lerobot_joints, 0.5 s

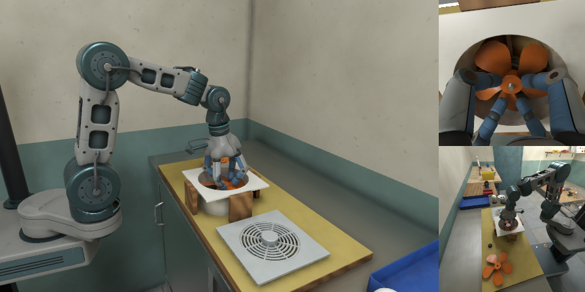R joints 40 -52 5 111 6 55 -39, 556 -51 89, 16 -2 -99, 69 72 10, 38, tips 0 -34 157, 33 0 156, 0 23 153, -23 0 153. Torso joints 569. Base. Camera 275 -739 473, 32 88 -34, 94 -34 1
{"j1.pos": 39.9, "j2.pos": -51.8, "j3.pos": 4.9, "j4.pos": 110.8, "j5.pos": 5.5, "j6.pos": 55.2, "j7.pos": -38.6, "grip.pos": 24, "thumb_x.pos": 0.0, "thumb_y.pos": -34.2, "thumb_z.pos": 156.7, "index_x.pos": 33.3, "index_y.pos": 0.0, "index_z.pos": 156.0, "middle_x.pos": 0.0, "middle_y.pos": 23.2, "middle_z.pos": 153.3, "ring_x.pos": -23.0, "ring_y.pos": 0.0, "ring_z.pos": 153.3, "t1.pos": 568.9, "forward.pos": 0.0, "left.pos": 0.0, "turn_left.pos": 0.0}

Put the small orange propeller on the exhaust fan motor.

{"j1.pos": 39.9, "j2.pos": -51.8, "j3.pos": 5.1, "j4.pos": 111.0, "j5.pos": 5.5, "j6.pos": 54.8, "j7.pos": -38.5, "grip.pos": 26, "thumb_x.pos": 0.0, "thumb_y.pos": -36.4, "thumb_z.pos": 156.8, "index_x.pos": 35.4, "index_y.pos": 0.0, "index_z.pos": 156.1, "middle_x.pos": 0.0, "middle_y.pos": 25.2, "middle_z.pos": 153.3, "ring_x.pos": -25.0, "ring_y.pos": 0.0, "ring_z.pos": 153.3, "t1.pos": 568.9, "forward.pos": 0.1, "left.pos": 0.0, "turn_left.pos": 0.0}
